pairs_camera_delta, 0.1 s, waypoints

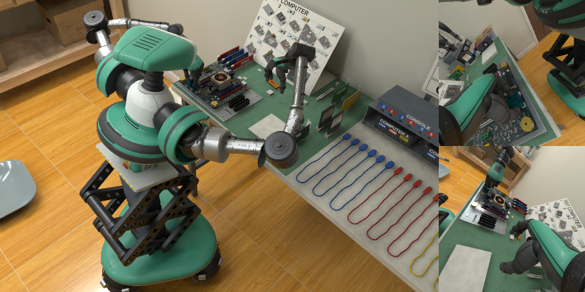R 205 -228 1468, 1 67 74, -44 -66 61, 70, tips 15 4 124, 23 89 125, 7 89 125, -10 41 67, -21 39 60. L -117 -270 1698, 3 69 72, -63 -55 55, 18, tips 14 -24 124, 15 -69 125, 7 -45 63, -10 -43 56, -22 -42 51. Base. Camera 1964, -1 -67 -74

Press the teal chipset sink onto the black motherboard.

R: position x=+0 y=+0 z=+0 rotation rx=+0.4 ry=-0.2 rz=+0.1 grip=+1 thumb thumb_x=+0 thumb_y=-1 thumb_z=+0 index index_x=+0 index_y=+1 index_z=+0 middle middle_x=+0 middle_y=+1 middle_z=+0 ring ring_x=+0 ring_y=+0 ring_z=-1 little little_x=-1 little_y=+0 little_z=+0 | L: position x=+0 y=+4 z=+3 rotation rx=-0.2 ry=+0.1 rz=+0.5 grip=-15 thumb thumb_x=+0 thumb_y=-22 thumb_z=-6 index index_x=+3 index_y=+21 index_z=-7 middle middle_x=+0 middle_y=+0 middle_z=+0 ring ring_x=+0 ring_y=+1 ring_z=+0 little little_x=+1 little_y=+0 little_z=+1 | base forward=+0 left=+0 turn_left=+0.0
